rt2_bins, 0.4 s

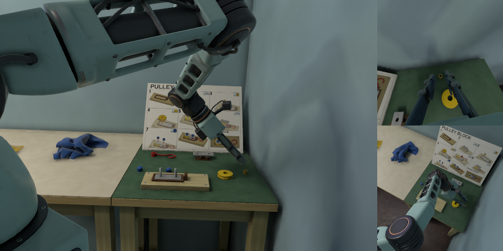R 702 -55 67, 43 -54 -72, -78 -63 0, 30. Base. Camera -37 -305 364, 83 50 -25, 53 -85 4

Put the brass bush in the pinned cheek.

0 130 125 124 128 128 128 200 128 128 128
